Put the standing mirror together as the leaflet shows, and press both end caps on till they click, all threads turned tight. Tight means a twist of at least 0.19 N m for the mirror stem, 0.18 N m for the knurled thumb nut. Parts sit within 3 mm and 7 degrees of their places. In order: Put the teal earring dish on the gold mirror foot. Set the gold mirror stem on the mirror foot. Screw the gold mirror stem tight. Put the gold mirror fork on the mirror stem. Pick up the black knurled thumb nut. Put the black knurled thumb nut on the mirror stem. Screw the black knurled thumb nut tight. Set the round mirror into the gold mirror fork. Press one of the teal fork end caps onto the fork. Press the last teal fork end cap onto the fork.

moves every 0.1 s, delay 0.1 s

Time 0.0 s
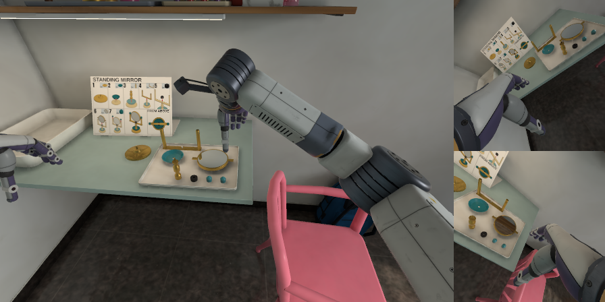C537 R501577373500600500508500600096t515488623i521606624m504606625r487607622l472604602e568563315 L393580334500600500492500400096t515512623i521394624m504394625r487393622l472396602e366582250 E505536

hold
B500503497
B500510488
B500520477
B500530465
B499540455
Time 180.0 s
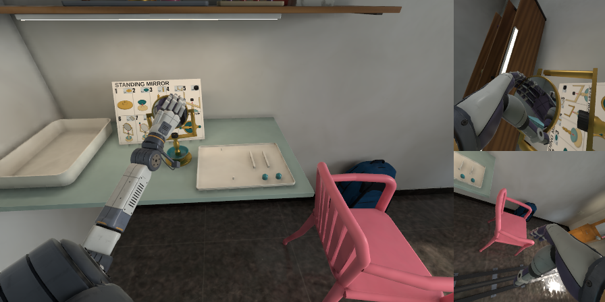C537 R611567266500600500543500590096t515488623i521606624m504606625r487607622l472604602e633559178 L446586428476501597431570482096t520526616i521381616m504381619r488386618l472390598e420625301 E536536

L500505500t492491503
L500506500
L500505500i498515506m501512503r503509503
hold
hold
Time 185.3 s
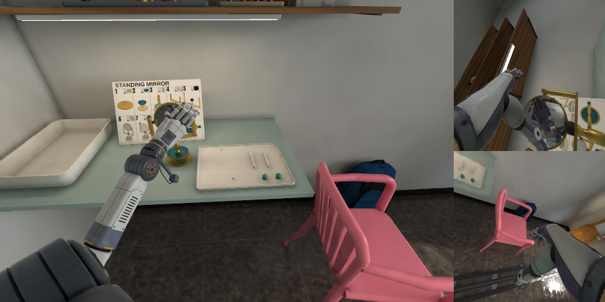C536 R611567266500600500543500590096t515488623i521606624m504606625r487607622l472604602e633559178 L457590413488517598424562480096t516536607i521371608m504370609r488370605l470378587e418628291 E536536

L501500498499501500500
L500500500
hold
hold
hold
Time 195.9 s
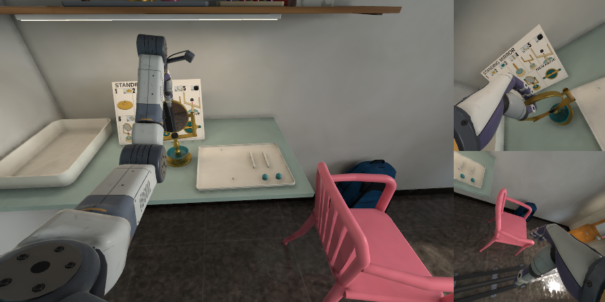C537 R611567266500600500543500590096t515488623i521606624m504606625r487607622l472604602e633559178 L446576431501600497526497404008t515467625i523444626m506444625r490457555l478458551e450581347 E536536

L500503499
hold
L500501500
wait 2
Lt501485495i499509497m499507497
Lt500499500i500501500m500501500
Lt500502500i500498500m500498500
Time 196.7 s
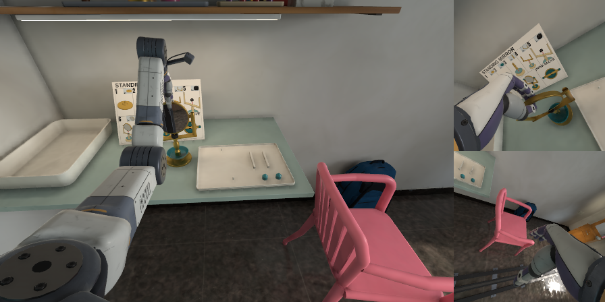C537 R611567266500600500543500590096t515488623i521606624m504606625r487607622l472604602e633559178 L446577431501600497526497404009t515467625i523444626m506443625r490457555l478458551e450583347 E536536

Lt500504500i500496500m500496500
Lt500509499i500488499m500489499r500501502l500501501
L500501500t500514499i499485499m500484500r501504504l501503503
Lt500508500i500487499m500488500r500501505l500501504
Li500494500r500501503l501501503
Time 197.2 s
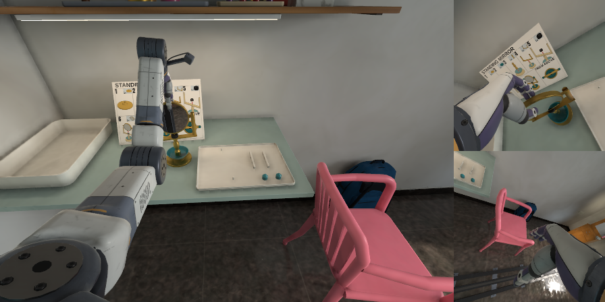C537 R611567266500600500543500590096t515488623i521606624m504606625r487607622l472604602e633559178 L446578431501600497526497404030t515477624i523432626m506432625r490459557l478460552e450583347 E536536

Lm500499500r500499505l500499504
Lt500499500l501501504
Ll501501504
Lr500500502
Ll500500501
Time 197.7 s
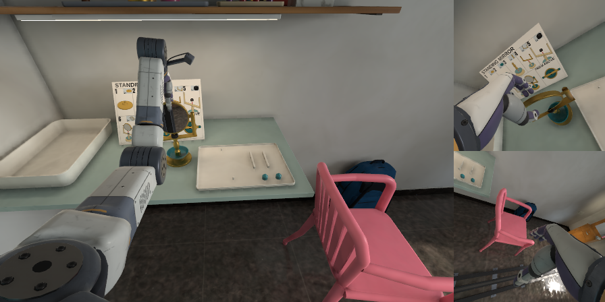C537 R611567266500600500543500590096t515488623i521606624m504606625r487607622l472604602e633559178 L446578430501600497526497404039t515480625i523426626m506426625r490459564l479461559e450583347 E536536

Lr500501501
L500495500r500501501
L500487500
L500480500
L500477500
L500482500
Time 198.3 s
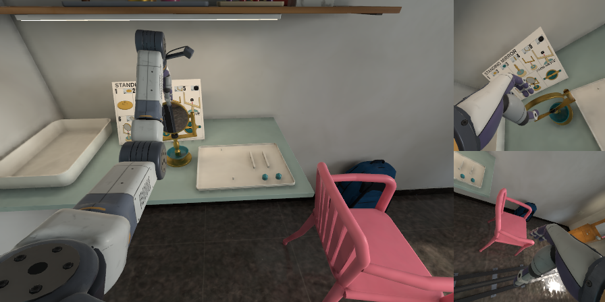C537 R611567266500600500543500590096t515488623i521606624m504606625r487607622l472604602e633559178 L446572430501600497526497404039t515480625i523426626m506426625r490460566l479461560e450579348 E536536

hold
L500498500
hold
hold
L514498496501503500500t500498500i500502500m500501500
L530497491501506500500t500499500i500501500
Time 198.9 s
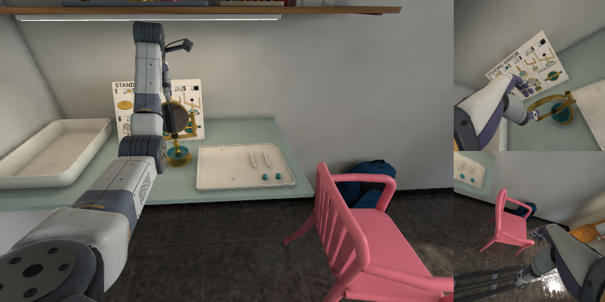C537 R611567266500600500543500590096t515488623i521606624m504606625r487607622l472604602e633559178 L446569430501600497526497404039t515480625i523426626m506426625r490460566l479461560e451576349 E536536

L549495485501510500500
L558493482500512500500
L564493480500513500500
L564494480500512500500
L565496480500513500500
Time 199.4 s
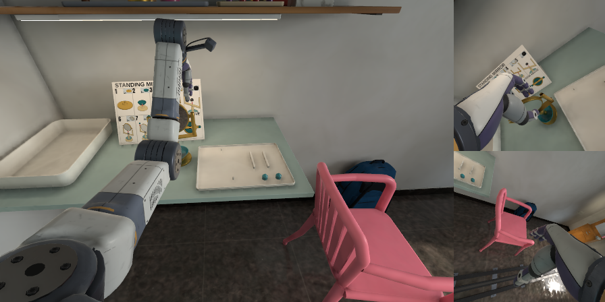C537 R611567266500600500543500590096t515488623i521606624m504606625r487607622l472604602e633559178 L469566424501600499510499401037t515479625i523428626m506427625r490460566l479461560e461579348 E536536

L565497480500513500500
L565499480500513500500
L565500480500513500500
L564503480500513499500
L561507481500512499500
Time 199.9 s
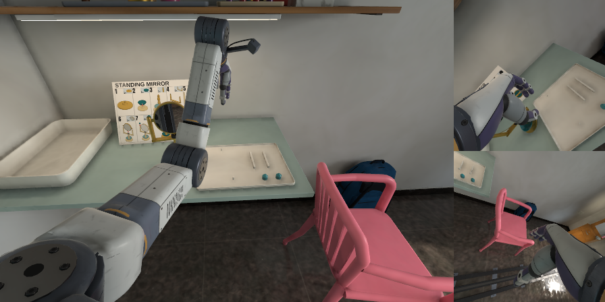C537 R611567266500600500543500590096t515488623i521606624m504606625r487607622l472604602e633559178 L501565414500600499488499401037t515479625i523428626m506427625r490460566l479461560e477581346 E536536

L552521484501510500500
L544536487501509500500
L536550489500508500500
L532557491500507499500
L529560491500506499500e493536484
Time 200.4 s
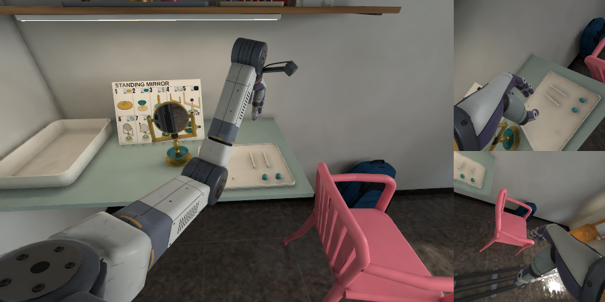C537 R611567266500600500543500590096t515488623i521606624m504606625r487607622l472604602e633559178 L527578407500600500471500404037t515479625i523428626m506427625r490460566l479461560e488590339 E536536

L530561491500505499500e491533484
L529560491500505500500e487528487
L530560491500506500500e490525487
L529560491500506500500e494523486
L528557492500506499500e493518489
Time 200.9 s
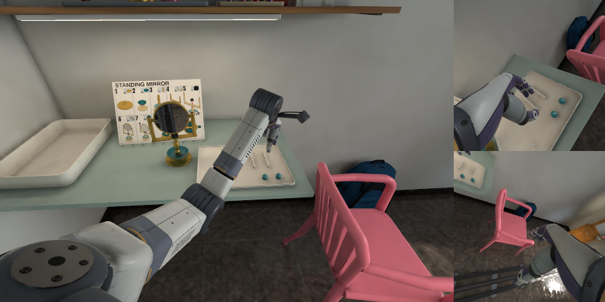C537 R611567266500600500543500590096t515488623i521606624m504606625r487607622l472604602e633559178 L542608402500600500461500408037t515479625i523428626m506427625r490460566l479461560e484606332 E536536

L524547493501505499500e494512492
L516534495501503500500
L509519497
hold
hold
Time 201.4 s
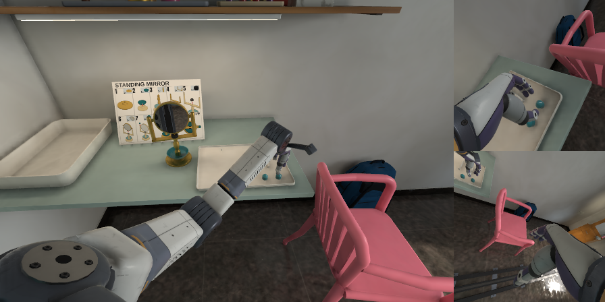C537 R611567266500600500543500590096t515488623i521606624m504606625r487607622l472604602e633559178 L552629399500600500455500411037t515479625i523428626m506427625r490460566l479461560e483612327 E536536

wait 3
L500499500
hold
hold
L499508500
L499515500499501500500
L499519500
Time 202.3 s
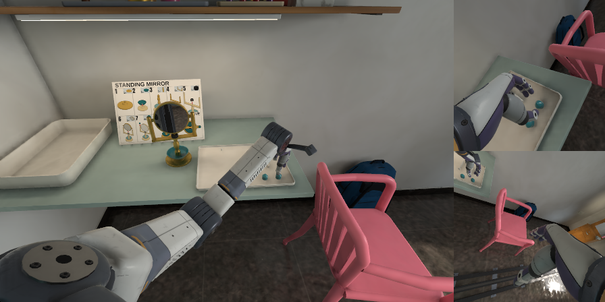C537 R611567266500600500543500590096t515488623i521606624m504606625r487607622l472604602e633559178 L552629399500600501455501411037t515479625i523428626m506427625r490460566l479461560e483612327 E536536

L500516500
L500514500
L500510500
L500506500
L500503500
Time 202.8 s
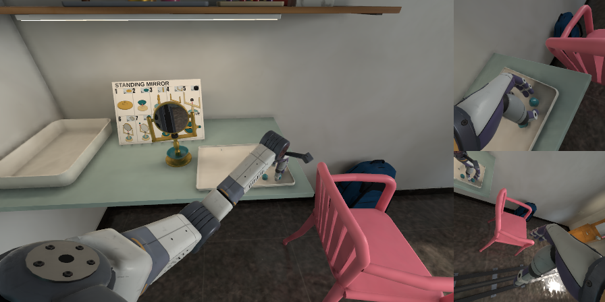C537 R611567266500600500543500590096t515488623i521606624m504606625r487607622l472604602e633559178 L552637399500600500454500411037t515479625i523428626m506427625r490460566l479461560e482614326 E536536

hold
hold
hold
Lt500495500i500506500m500505500
hold
Lt500495500i500507500m500505500
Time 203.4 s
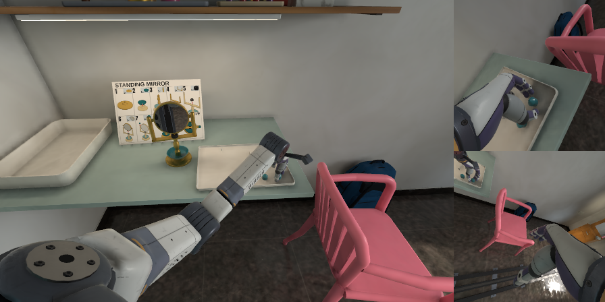C537 R611567266500600500543500590096t515488623i521606624m504606625r487607622l472604602e633559178 L552638399500600500454500411031t515477625i523431626m506430625r490460566l479461560e482614325 E536536

Lt500495500i500506500m500505500
Lt500495500i500506500m500505500
Lt500495500i500507500m500505500
Lt500495500i500507500m500505500
Lt500500499i500501499m500505500
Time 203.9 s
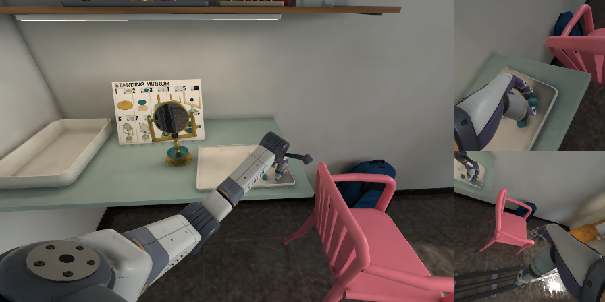C537 R611567266500600500543500590096t515488623i521606624m504606625r487607622l472604602e633559178 L552638399500600500454500411017t515471625i524439626m506438625r490460566l479461560e482614325 E536536

Lm500503500
Lt501490498i499507498m500502499r500500499
Lt502484496i499510498m500503498r500500497l501500497
Lt502484496m500504497
Lm500505497r500500497
